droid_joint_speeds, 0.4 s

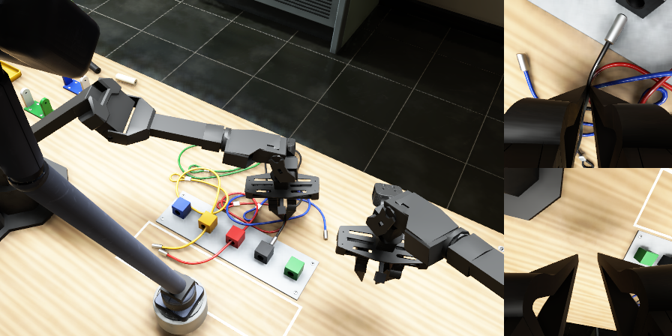R joints 57 -26 135 0 70 39, 173 -295 119, 0 1 -100, -30 95 1, 23. L joints 68 51 48 -1 73 90, 282 -84 26, 6 -14 -99, -36 92 -15, 4. Camera -313 -285 893, 59 28 -75, 47 -88 3

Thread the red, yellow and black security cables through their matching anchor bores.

[0.00, 0.00, 0.00, 0.00, 0.00, 0.00, 0.65, 0.01, -0.03, 0.05, -0.01, -0.02, 0.02, 1.00]
